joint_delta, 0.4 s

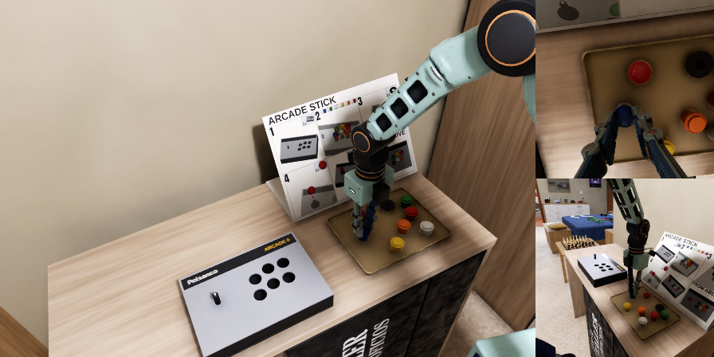R joints -20 42 3 105 -4 34 3, 479 185 57, 0 -1 -100, 38 -93 0, 24. Torso joints 343. Base. Camera -114 461 817, 74 -6 -67, -17 -98 -10

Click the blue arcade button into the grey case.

R482427516497504577503491
